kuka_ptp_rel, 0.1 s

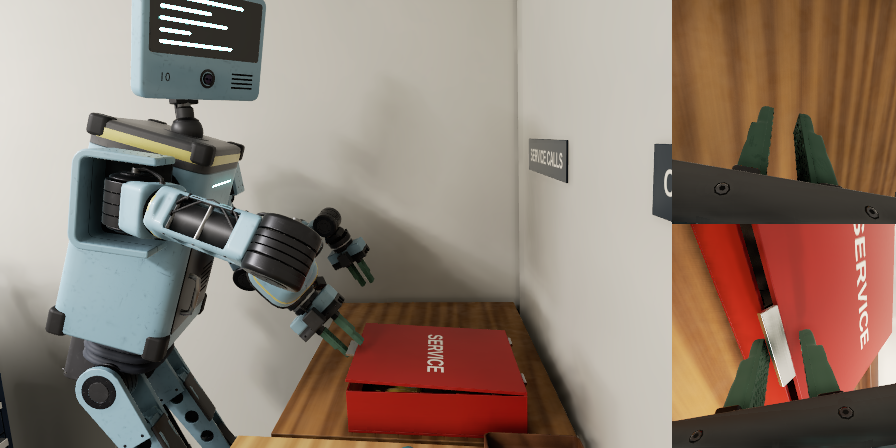R joints 98 34 -118 132 18 -93 30, 417 -153 871, 69 -10 -71, 70 -12 70, 28. L joints 27 26 -7 124 18 -98 86, 466 319 877, 49 7 -87, 81 -40 43, 20. Torso joints 461. Base. Camera 429 -1178 1285, -3 99 -16, 100 2 -6

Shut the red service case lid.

R: PTP_REL {A1 -0.49, A2 -0.04, A3 -0.29, A4 -0.46, A5 -0.63, A6 0.29, A7 0.12}
